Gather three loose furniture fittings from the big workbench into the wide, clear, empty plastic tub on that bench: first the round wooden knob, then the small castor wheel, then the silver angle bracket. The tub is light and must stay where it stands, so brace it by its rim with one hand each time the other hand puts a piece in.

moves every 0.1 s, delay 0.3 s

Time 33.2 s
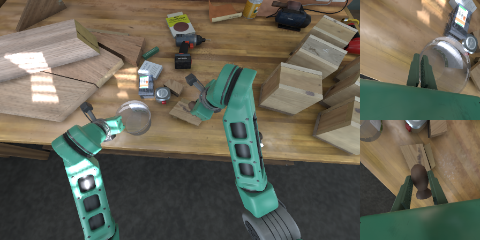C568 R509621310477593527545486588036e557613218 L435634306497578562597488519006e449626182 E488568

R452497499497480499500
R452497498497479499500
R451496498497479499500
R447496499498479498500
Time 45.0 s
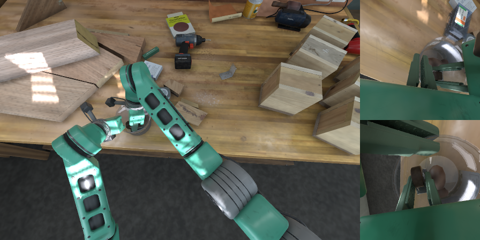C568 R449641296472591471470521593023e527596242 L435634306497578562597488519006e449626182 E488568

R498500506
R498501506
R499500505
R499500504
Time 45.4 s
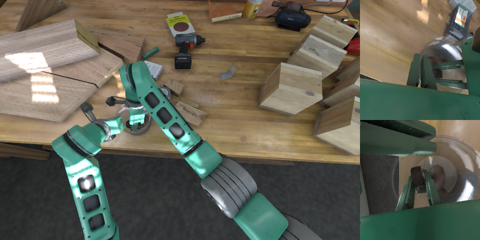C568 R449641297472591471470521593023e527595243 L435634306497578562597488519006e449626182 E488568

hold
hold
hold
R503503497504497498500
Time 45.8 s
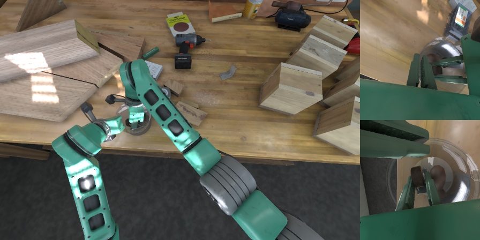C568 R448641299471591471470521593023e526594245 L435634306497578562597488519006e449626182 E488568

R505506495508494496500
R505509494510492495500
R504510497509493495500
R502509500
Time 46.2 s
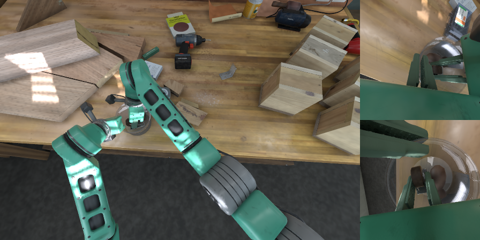C568 R449642299474593473468518593023e526595243 L435634306497578562597488519006e449626182 E488568

R501508500502499499510
R500505500500500500506
hold
hold
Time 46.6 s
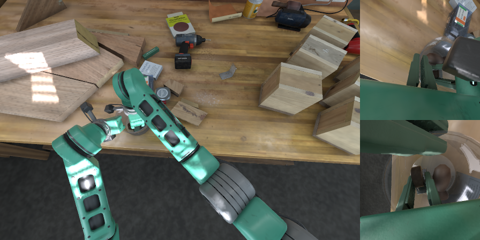C568 R450646297480596481462511592023e526597240 L435634306497578562597488519006e449626182 E488568

hold
hold
hold
hold
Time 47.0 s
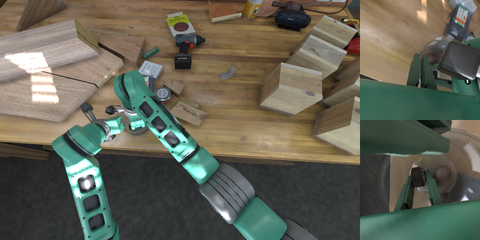C568 R450647297480596481462511592030e526597240 L435634306497578562597488519006e449626182 E488568

R500486500
R500470501
R500454506
R504451511
R514454518500501500500
R527463523500504500505
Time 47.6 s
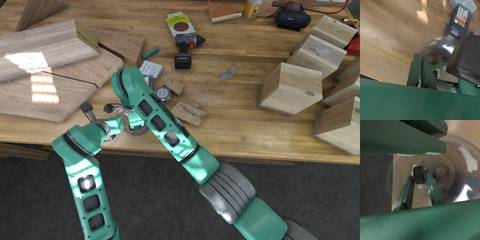C568 R450639298480596481462510592030e525593241 L435634306497578562597488519006e449626182 E488568

R540476527500509501500
R547487529499514502500
R550495528499518502500
R550497527500520502500
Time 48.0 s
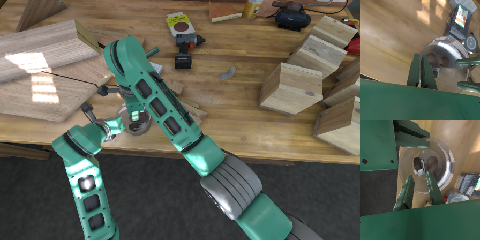C568 R458622305479596482466510593030e529586245 L435634306497578562597488519006e449626182 E488568

R548497527501520503500
R546498526501520503500
R544497526501520503500
R543497525501521502500
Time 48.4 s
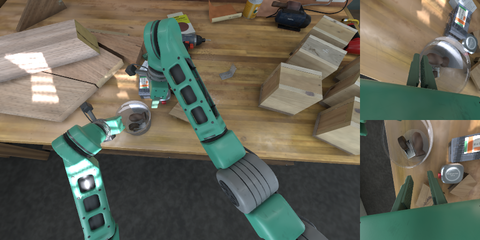C568 R478620317472595488490510599035e540591246 L435634306497578562597488519006e449626182 E488568

R541497524501520502500
R541498524501520502500
R542498524502520502500
R541498524502520502500
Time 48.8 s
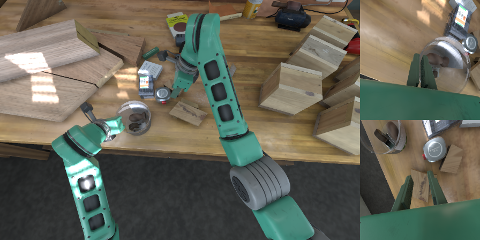C568 R493618326466594497514508599035e546595246 L435634306497578562597488519006e449626182 E488568

R541497524503521502500
R541498524503521501500
R542497524503520501500
R543498524503520501500
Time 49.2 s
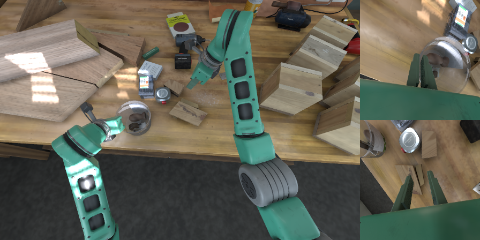C568 R512617336464593510544507590035e555599246 L435634306497578562597488519006e449626182 E488568

R545497525503520501500
R547498526503520500500
R548497527503520500500
R550498527504521500500
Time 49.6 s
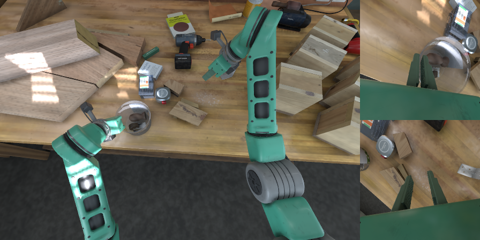C568 R527616345467592522565505576035e559601247 L435634306497578562597488519006e449626182 E488568

R551502529504520499500
R550509530503519499500
R542517530503516499500
R532525527502512499500
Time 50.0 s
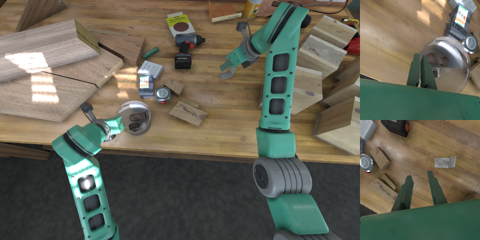C568 R549616357475590536586503552035e566601250 L435634306497578562597488519006e449626182 E488568

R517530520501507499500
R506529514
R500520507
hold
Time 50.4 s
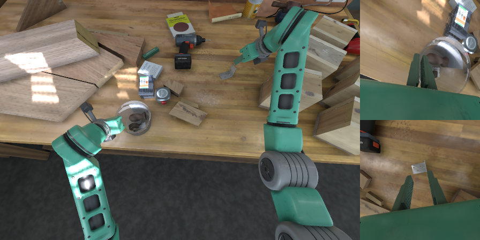C568 R565623368484589542594501533035e569601253 L435634306497578562597488519006e449626182 E488568

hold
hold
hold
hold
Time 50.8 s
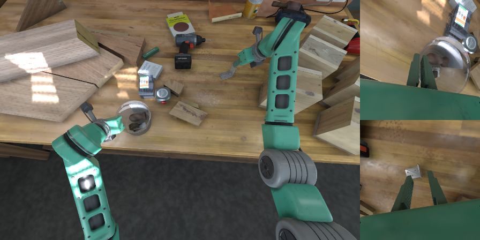C568 R566629371485589543595500532035e569602254 L435634306497578562597488519006e449626182 E488568

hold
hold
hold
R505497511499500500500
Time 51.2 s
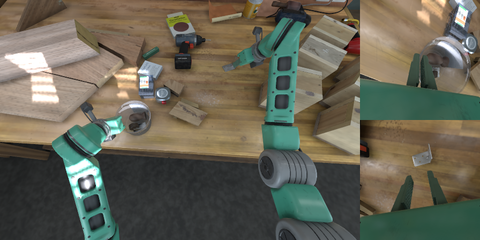C568 R565629371485589543595500532035e569602253 L435634306497578562597488519006e449626182 E488568

R510496522498499499500
R515496533497499498500
R514502535497499499500
R508514529498500499500
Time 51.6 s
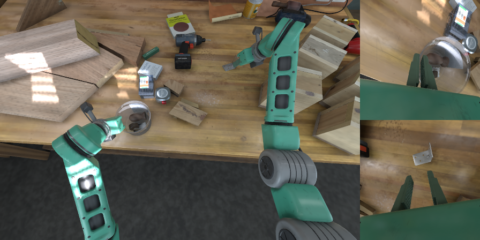C568 R567629373485590542595500532035e570598258 L435634306497578562597488519006e449626182 E488568

R500524519
R496528512
R495524509500500500480
R497518508
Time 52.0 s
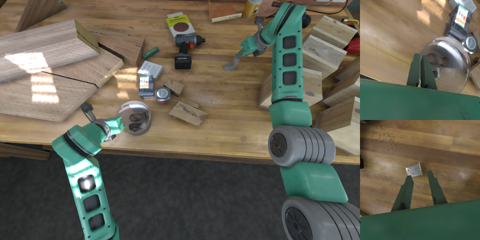C568 R571632385487591539594500533035e571586268 L435634306497578562597488519006e449626182 E488568

R498513506e499503505 Le500499500
R499508503
hold
hold
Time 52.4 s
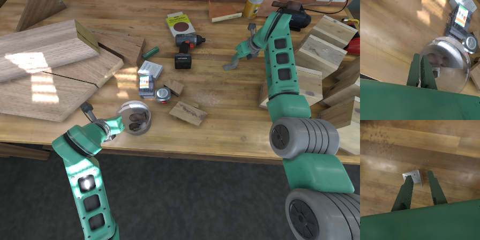C568 R570640389487591538594500533035e571583270 L435634306497578562597488519006e449626182 E488568

R500499500500500500485
R500500500
hold
hold
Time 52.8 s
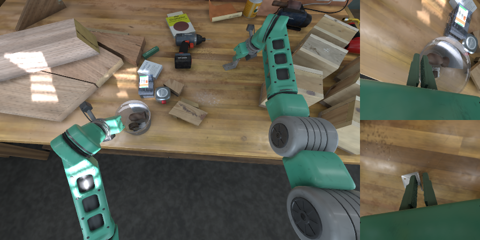C568 R569641390487591538594500533013e571584271 L435633306497578562597488519006e449625182 E488568

hold
hold
R500498500
R500486499
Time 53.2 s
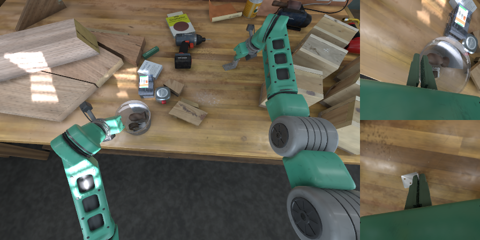C568 R569641390487591538594500533002e571584271 L435633306497578562597488519006e449625182 E488568

R498472499
R495458497
R490453494
R486453491
R485462489
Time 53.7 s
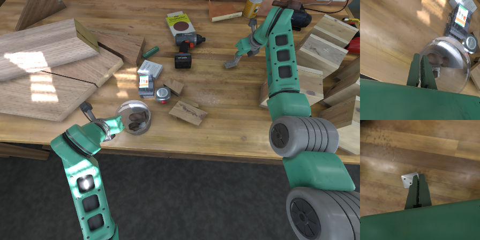C568 R569634389487591539594500533002e571583271 L435633306497578562597488519006e449625182 E488568

R489477492
hold
hold
hold
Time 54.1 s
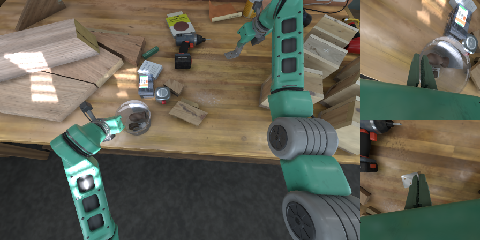C568 R563616385487591539594499533002e568582269 L435633306497578562597488519006e449625182 E488568

hold
hold
R501500501
hold
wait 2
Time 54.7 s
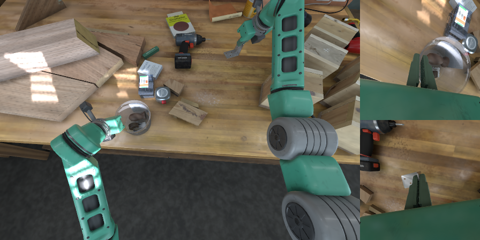C568 R563616385487591538594500533002e568582270 L435633306497578562597488519006e449625182 E488568

R485499491500495500500
R469499481500490500500
R455499472500485500500
R450499469500482500500
R450497469499479500500
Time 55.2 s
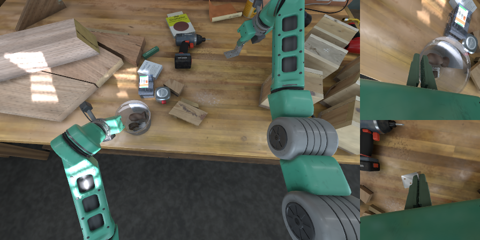C568 R560615383485591538593500537002e566585267 L435633306497578562597488519006e449625182 E488568

R452497471499479500500
R455497472499479500500
R456498472499479500500
R458498473499479500500
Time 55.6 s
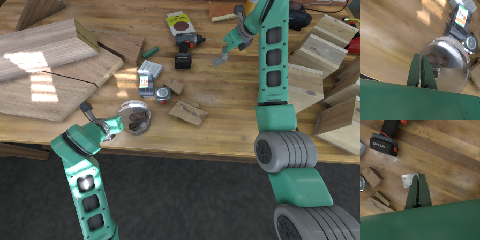C568 R541615371477591533581499559002e561591262 L435633306497578562597488519006e449625182 E488568

R460498474500479500500
R460498474500479501500
R461498474499480500500
R462498475499480500500
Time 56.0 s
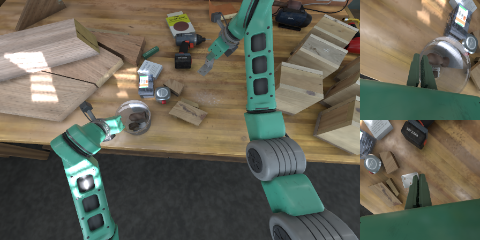C568 R525614362470592526563499578002e557593259 L435633306497578562597488519006e449625182 E488568

R461498474500479500500
R462499474500479500500
R462498474499480500500
R461497474499480500500
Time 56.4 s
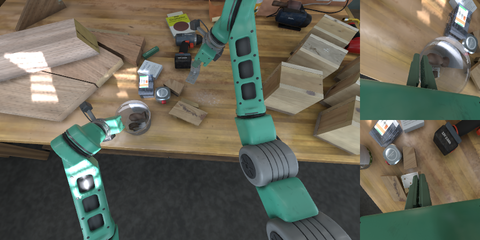C568 R508613350463592515535499594002e551593256 L435633306497578562597488519006e449625182 E488568

R460498473500480500500
R460498472500479500500
R459498471500479500500
R457497471500480500500
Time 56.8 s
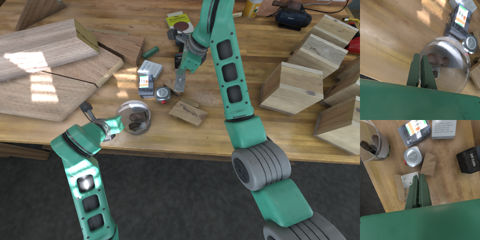C568 R494613341461592504511500599002e546592255 L435633306497578562597488519006e449625182 E488568

R455497470500480500500
R453499468499480500500
R452501467500482500500
R455508470500487500500
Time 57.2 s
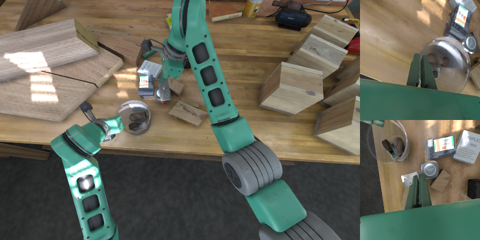C568 R477612329461592494482499598002e539589254 L435633306497578562597488519006e449625182 E488568

R459516473500492500500
R473527483
R487533492
R498533499
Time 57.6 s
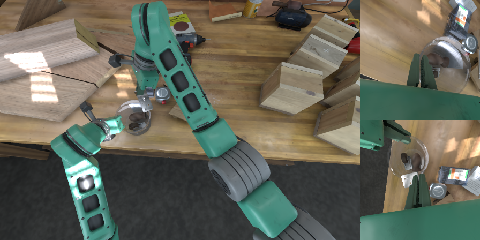C568 R456614315465592484457500590002e528586251 L435633306497578562597488519006e449625182 E488568

R500526500
R500519501
R500514500500500500510
R500507500500500500508
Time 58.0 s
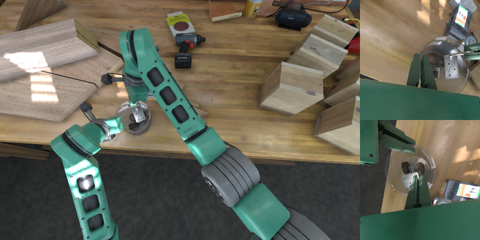C568 R451625312465592483456500590002e527590249 L435633306497578562597488519006e449625182 E488568

R500502500
hold
hold
hold
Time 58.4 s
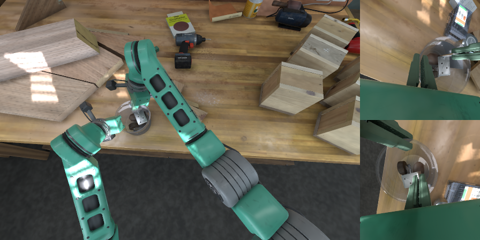C568 R451631312465592483456500590002e528593249 L435633306497578562597488519006e449625182 E488568

hold
hold
hold
R500485500
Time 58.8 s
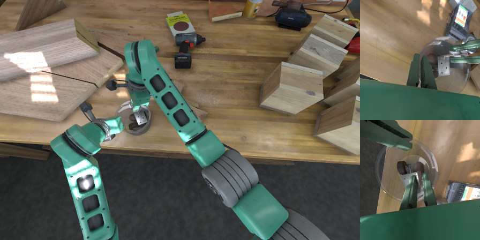C568 R451631312465592483456500590014e528593249 L435633306497578562597488519006e449625182 E488568

R502470501
R510458505
R522461508500501500540 L500500500500500501520
R537468512500505500540
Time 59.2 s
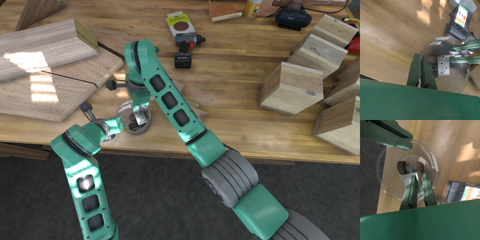C568 R451630312465592483456500590014e527592249 L435633306497578562597488519006e449625182 E488568

R549479516500510500540
R556487518499514500540
R557489519499516500540
R556489519499516501540
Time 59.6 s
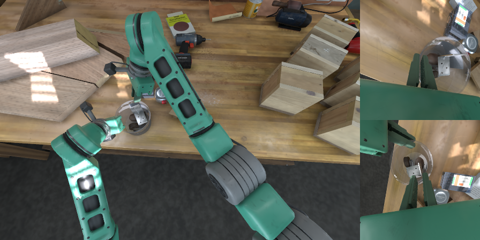C568 R461613316464592485460499592018e533588250 L435633306497578562597489519006e449625182 E488568

R555490519500516501500
R551491518500515500500
R545492516500513500500 L500498500
R537493513500509500500 L500487501
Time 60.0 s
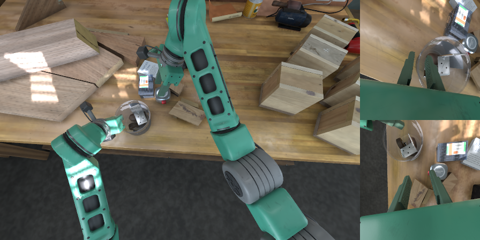C568 R484608323460591493481500598052e544592250 L435633306497578562598489519026e449625182 E488568

R530494510500506500500 L499475500500500500534
R518497506 L495462498
L490458494
L486457491
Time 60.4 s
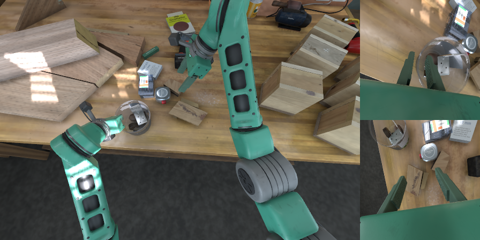C568 R501605329459591499497499600070e551592250 L435630306497578562598489519026e449624184 E488568

L484461489
R500500500 L485467490
L488472492
L493485495
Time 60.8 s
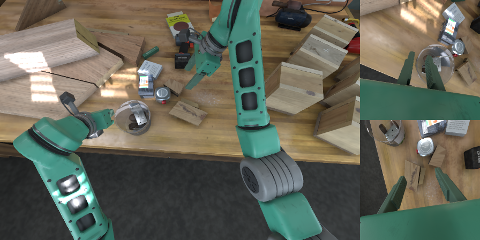C568 R504604330459591500499499600070e552592250 L432616304497578562598489519028e447621188 E488568

L497494498
hold
hold
L500500500
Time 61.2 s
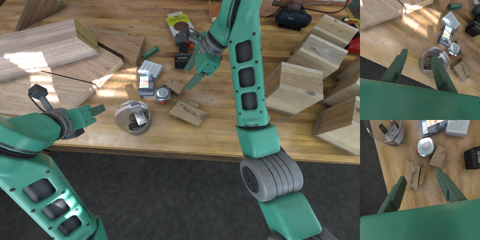C568 R504604330459591500498499600070e552592250 L427604300497578562598489519060e446617192 E488568

hold
hold
hold
hold
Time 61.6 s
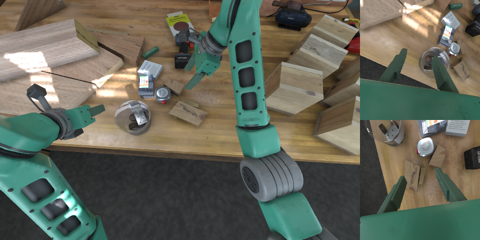C568 R504604330459591500498499600070e552592250 L427604300497578562598489519060e446617192 E488568

hold
hold
hold
hold
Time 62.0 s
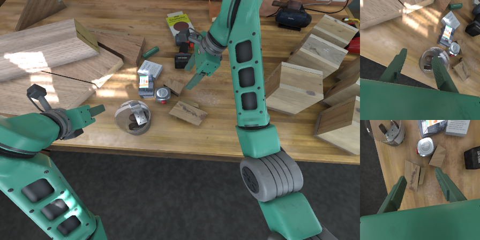C568 R504604330459591500498499600070e552592250 L427604300497578562598489519060e446617192 E488568

done
